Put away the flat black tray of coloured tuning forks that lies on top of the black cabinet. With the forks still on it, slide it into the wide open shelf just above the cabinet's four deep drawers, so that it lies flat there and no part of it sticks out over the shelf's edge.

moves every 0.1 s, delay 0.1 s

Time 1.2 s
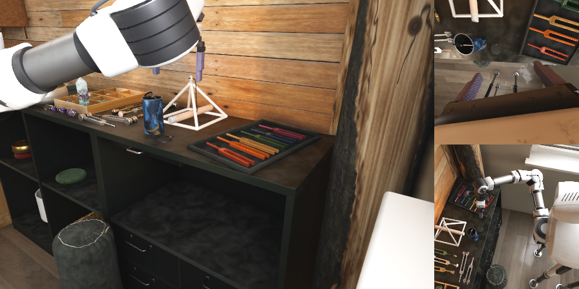C521 R472531447495599511594508468110e479498354

hold
R500498500
R500492500e500492500
R500485500e500484500
R500477500e500478500
R500473500e499476501
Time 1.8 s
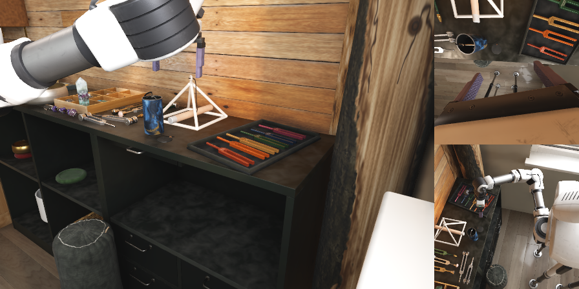C521 R472528447495599511594508468110e479495354

R500475500e499478501
R500480500e500481500
R500482500e500481500
R500482500e500481500
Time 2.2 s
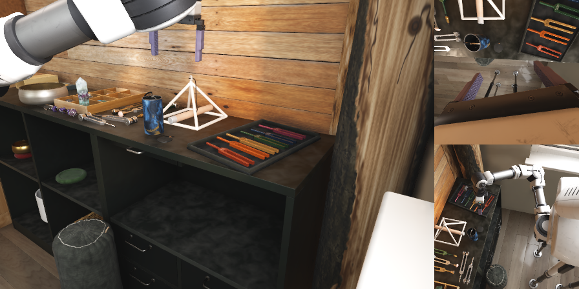C521 R472518447495599511594508468110e479486354

R500481500e500481500
R500481500e500481500
R500481500e500481500
R500482500e500481500
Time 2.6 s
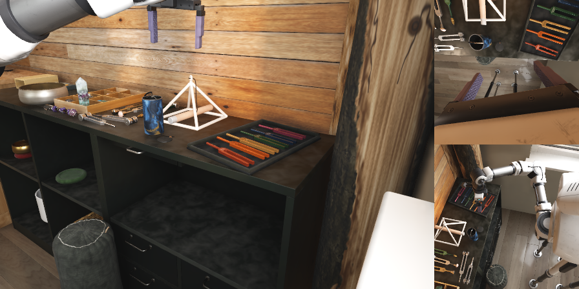C521 R472510447495599511594508468110e479478354

R500481500e500481500
R500483500e501482499
R500488500e501485499
hold
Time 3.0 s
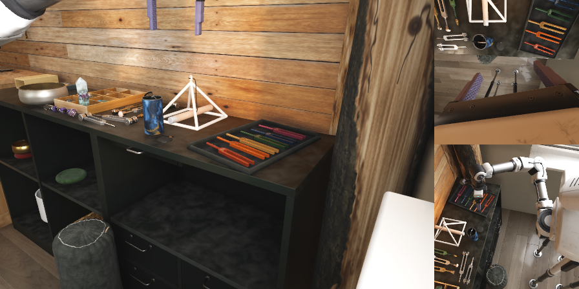C521 R472503447495599511594508468110e479471354

hold
hold
hold
hold
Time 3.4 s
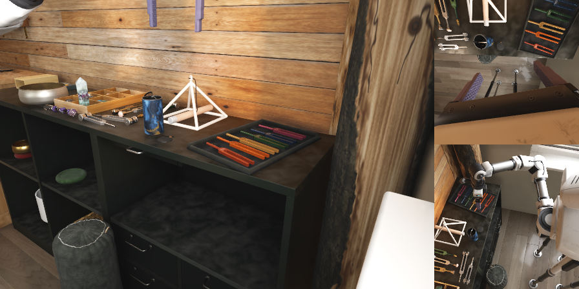C521 R472502447495599511594508468110e479469354

R505500502504499498460
R511501505508499496460
R518501508513499494460
R522501511516499492500
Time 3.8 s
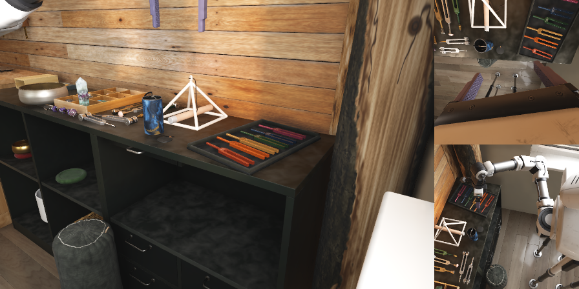C521 R475502448498598517595507470108e479470352

R525501512518498490460
R525501513519498490470
R526501512520499491500
R526502511520500491500
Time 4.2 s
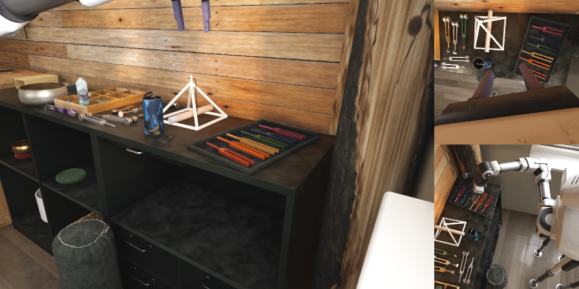C521 R485502453510590541596502473056e479478345

R525502510520501491500
R525502509520501491500
R525502509520501492500
R526502508520502492500
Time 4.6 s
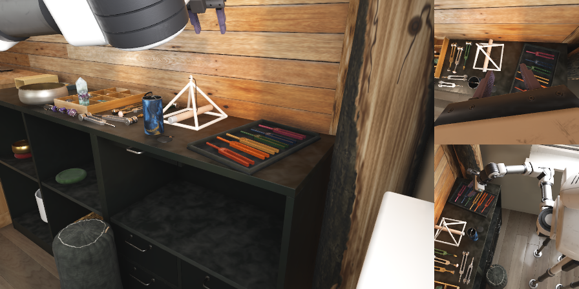C521 R495503457520574564596497472056e478492336

R525503507520503493500
R525503505520503493500
R525504504520503494500
R526505503520505495500
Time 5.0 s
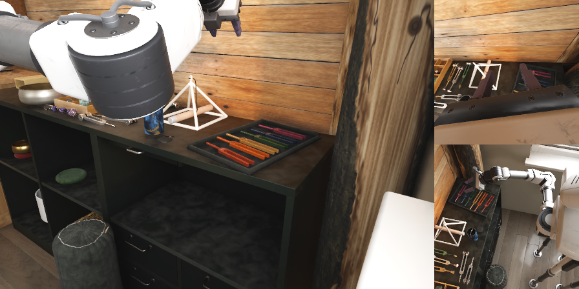C521 R505504460529551581595496468056e474509331

R525506502521506496500
R524508500521507497500
R524509497520508499500
R523511494519508501500
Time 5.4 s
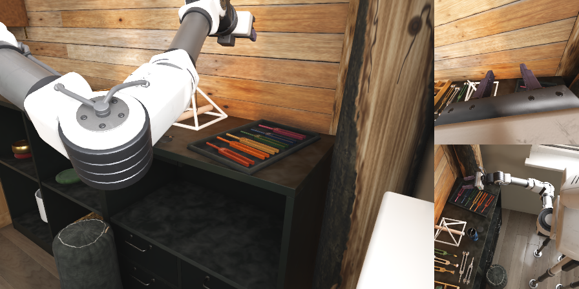C521 R515507460538524589592502460056e468529330

R522512491519509503500
R520514489518511505500
R518517488516512508500
R516518485514512510500
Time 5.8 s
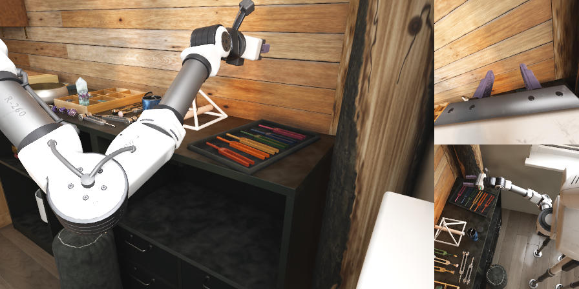C521 R523512457550504587585518450056e458550335

R514519483513511512500
R511520481511511514500
R508521481510511516500
R506521480508511517500
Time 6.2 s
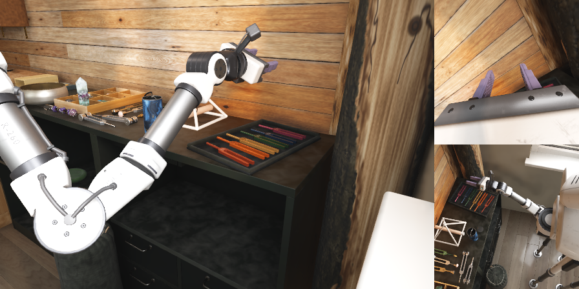C521 R529520450562500578571541443056e445567344

R503521480506510518500
R502521479505509519500e481513512
R500521479505509519500e485509508
R499521480504508519500e488507506
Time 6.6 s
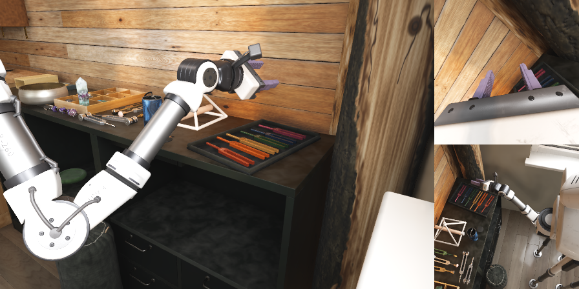C521 R530528441571510569550562440056e435575351

R497521480503508520500
R496520479502507520500
R495520480501507520500
R494520480501506520500
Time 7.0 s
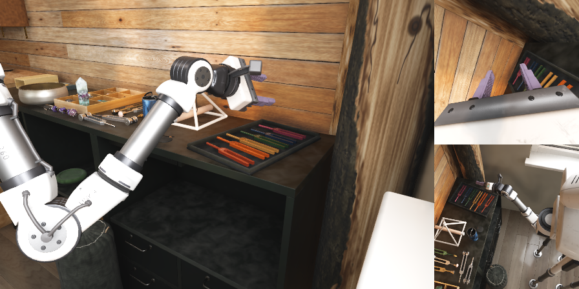C521 R528536433573527562525575439056e431578354

R493520480501506521500
R492519480500505521500
R491519480500505521500
R490519480500504521500e508493490
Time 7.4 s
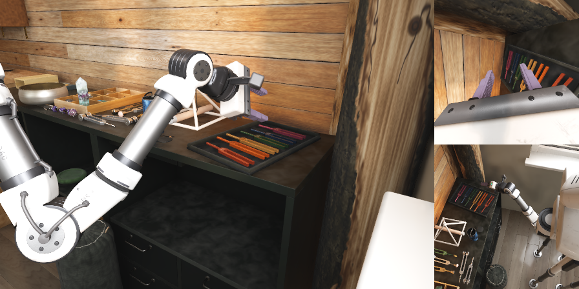C521 R525544425567547557497579438056e431577353

R490518480500504521500
R490517480499504521500
R489518481499503521500
R489517482499503520500
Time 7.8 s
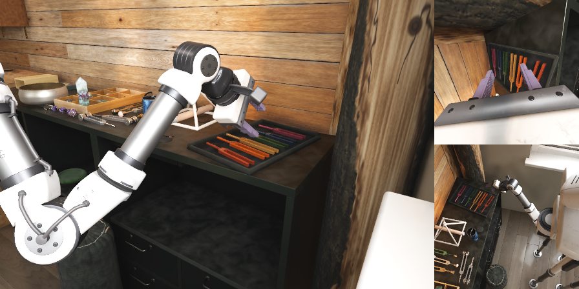C521 R521553416552567553468573439056e435574349

R490513485499502516500
R493509489499501512500
R496505494499501507500
R498503498
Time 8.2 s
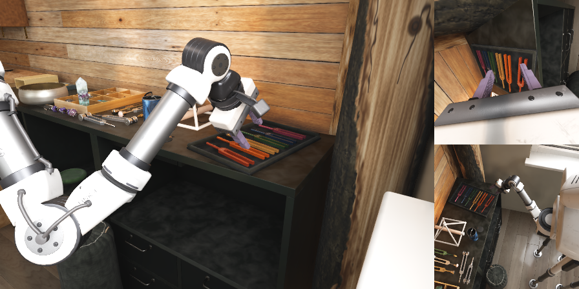C521 R518557411541575551455566440056e436573347

R499501500500500501500
hold
hold
hold
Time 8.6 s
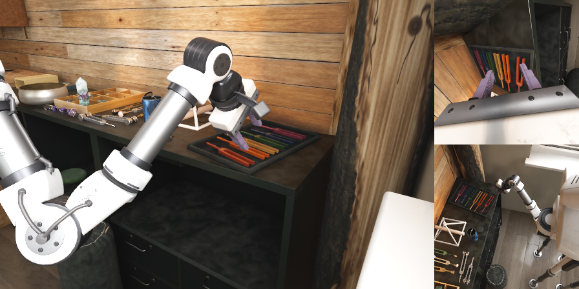C521 R517557411540576551453565440056e436573347

R497502507
R494505515
R492509520
R494513519500501500500
R499519515
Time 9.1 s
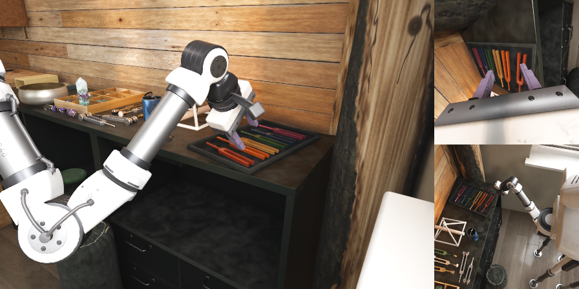C521 R516559416540576551453565440056e435574349

R502523510
R503522504
R501517501
R497509498
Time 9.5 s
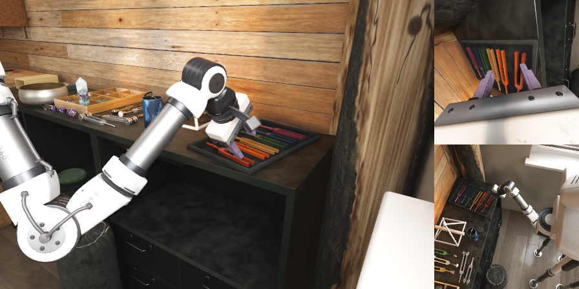C521 R516567420540576551453565440056e431577353

R492503494
R486500489e484506501
R481500485
R477501482
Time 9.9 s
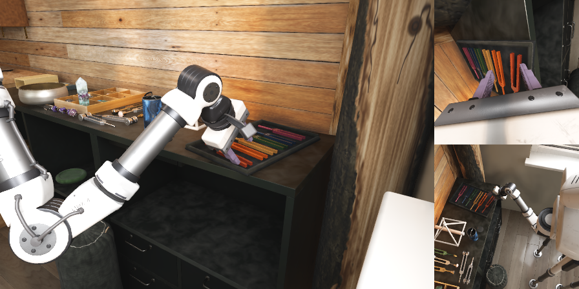C521 R513569418540576551453565440056e426580355

R475501482
R474501482
R473501483
R473502483
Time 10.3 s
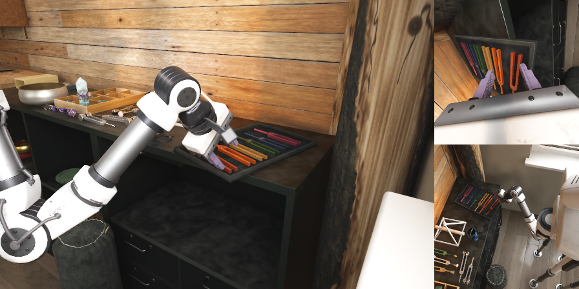C521 R503569411541576551453565441055e414584361

R475502485
R480502488
R486501491
R495495496
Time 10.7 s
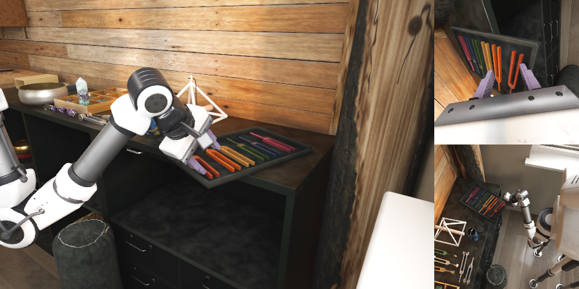C521 R493569405541576551453565441056e403587375

R503489499
R510483497
R515483494e530492454
R519487491e528490459
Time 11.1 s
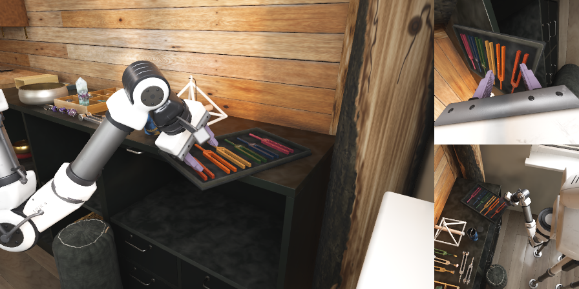C521 R493565404540576551453565440056e408586368

R519493491
R513497495
R506499498
hold
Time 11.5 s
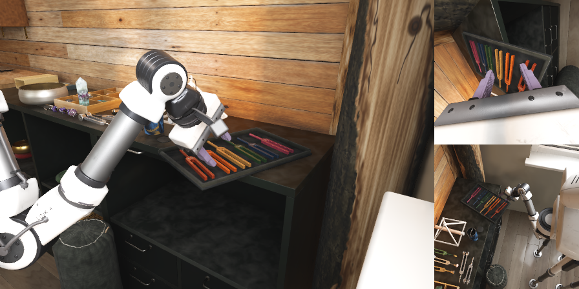C521 R500562401540576551453565440056e417583355

hold
hold
R502500497502498498500
R504501494505495496500
R506501491509493494500
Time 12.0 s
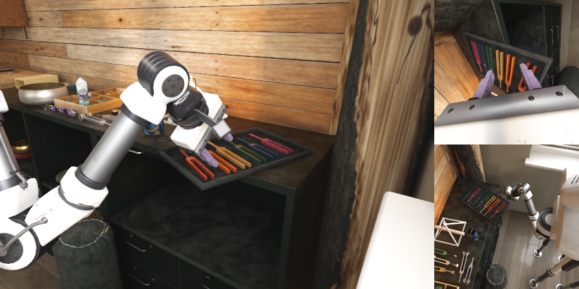C521 R501562400540574553455567441056e416583355

R507502489512491492500
R508503488514490491500
R508505489515490491500
R507508491516490491500
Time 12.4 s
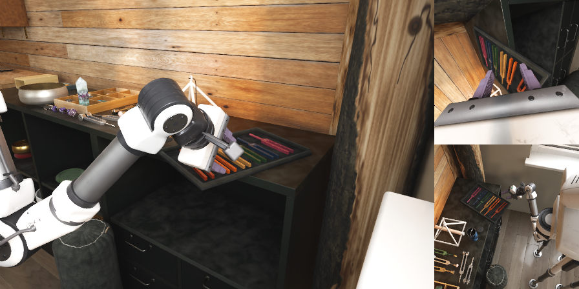C521 R504563396540560570470580448056e411584359

R506510492516489492500
R505511494516489493500
R505513495517489493500
R504514497517489494500
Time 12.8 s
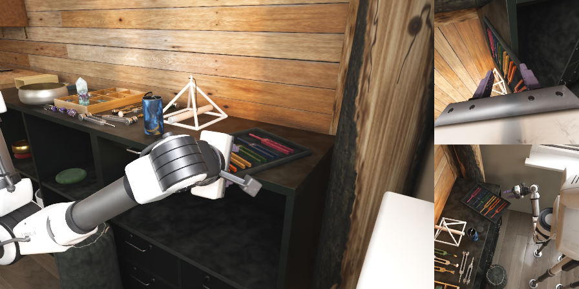C521 R506567393534538586486593465056e408585361

R503514498517489495500
R502513499517490495500
R501512499516490496500
R501510500514491497500
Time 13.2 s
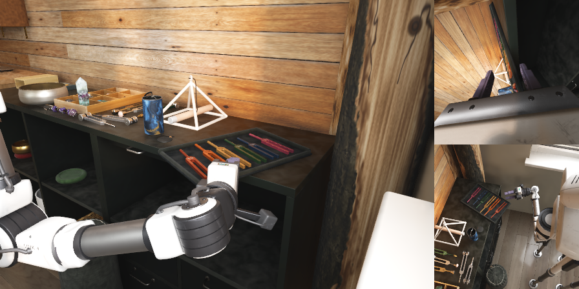C521 R507573392522513597497599487056e410585359

R500508502511493498500
R500505509506496499500
R500503519
R500501526
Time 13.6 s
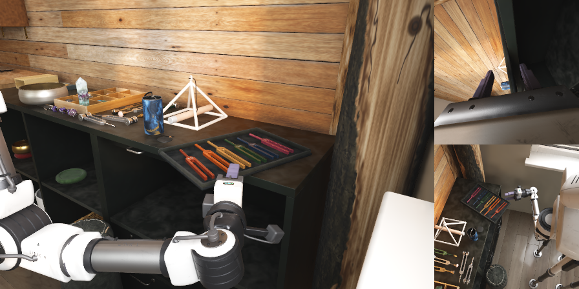C521 R507575394513500599500600500056e412584356

R500500528
R500500526
R500500521
R500500513
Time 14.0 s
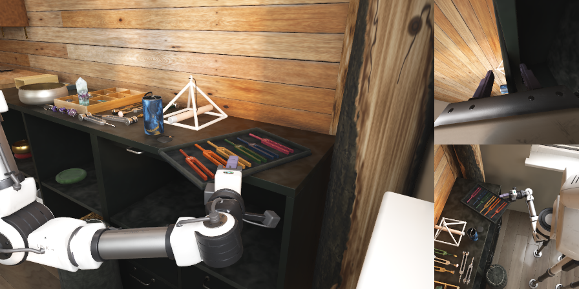C521 R507576405513500599500600500056e411585360

R500500505
hold
R500500499500500500460
R500500500500500500460
R500500500500500500460
hold
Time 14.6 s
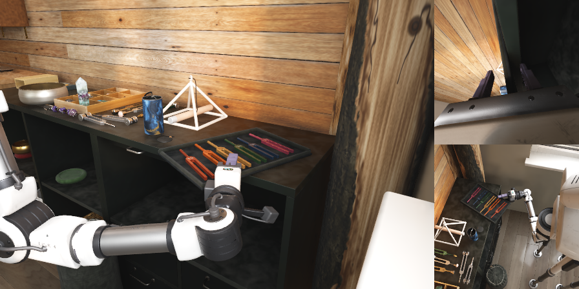C521 R507575407513500599500600500056e411585361

hold
R500500500500500500460
R500500500500500500472
hold
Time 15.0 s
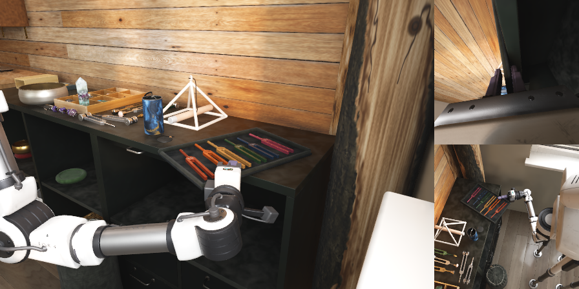C521 R507576407513501599500600499017e411585361

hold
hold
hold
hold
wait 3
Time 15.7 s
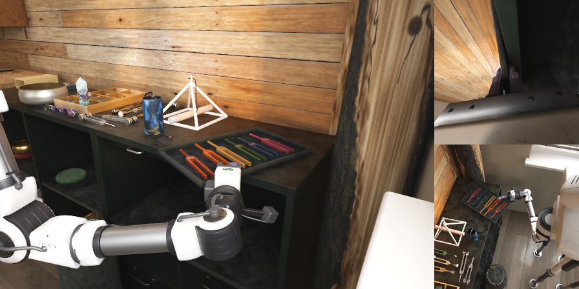C521 R507576407513501599501600499013e411585361

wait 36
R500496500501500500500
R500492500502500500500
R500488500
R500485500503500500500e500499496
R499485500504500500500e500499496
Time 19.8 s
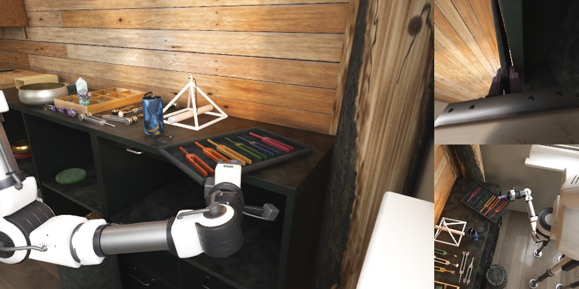C521 R508574407513501599500600499013e411585361

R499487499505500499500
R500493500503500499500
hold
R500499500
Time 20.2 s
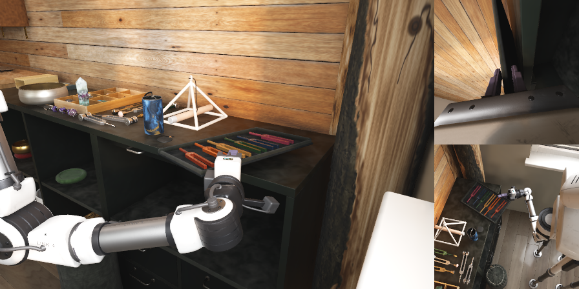C521 R507569407514497599501600503024e411585360

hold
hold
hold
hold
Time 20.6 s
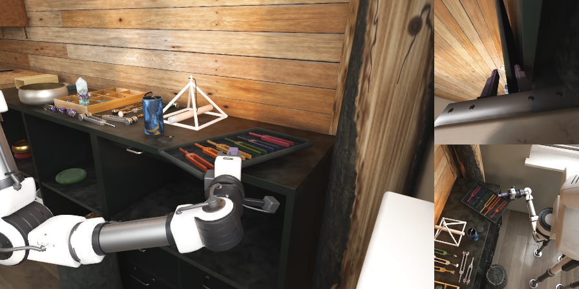C521 R507569407513497599501600503036e411585360

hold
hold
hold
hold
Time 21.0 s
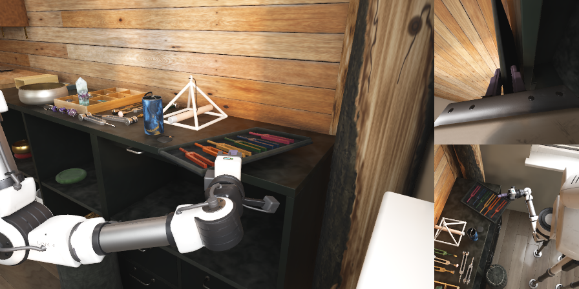C521 R507569407513497599501600503019e411585360

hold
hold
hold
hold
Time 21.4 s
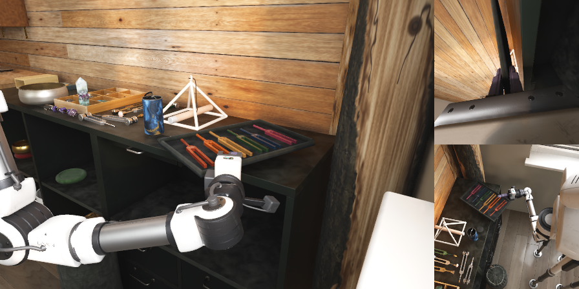C521 R508569407513499599501600501013e411584360

hold
R497498499503502500500
R494498497504504500500
R489498494504507500500
R484499491503509500500
